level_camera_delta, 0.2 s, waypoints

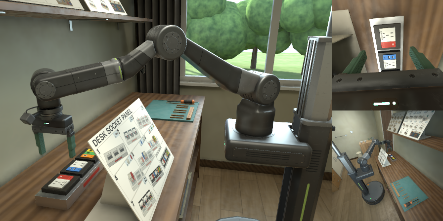R -346 373 701, 0 100 1, -98 0 20, 95. Base. Camera 541, 0 32 95, 100 0 0

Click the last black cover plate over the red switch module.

R507472502500479499500 B500500500
